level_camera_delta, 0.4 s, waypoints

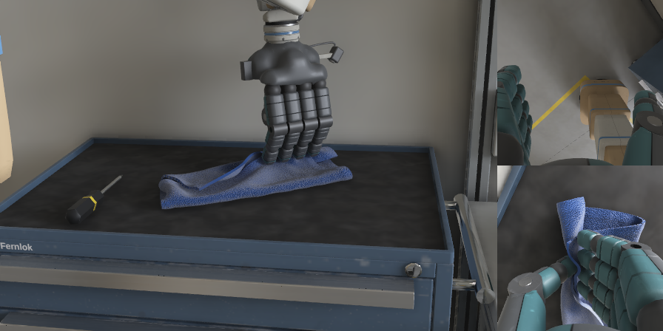R 60 359 1172, 5 100 -7, 42 -9 -91, 0, tips 0 -17 181, 43 7 184, 14 7 184, -14 7 184, -43 7 184. L -932 309 862, 0 100 0, 82 0 57, 156, tips 0 97 180, 43 -93 183, 14 -93 183, -14 -93 183, -43 -93 183. Camera 407, -1 32 95, 100 3 0

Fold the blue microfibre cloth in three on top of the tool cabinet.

R500510500502500501500t500531484i500487494m500487494r500487494l500487494
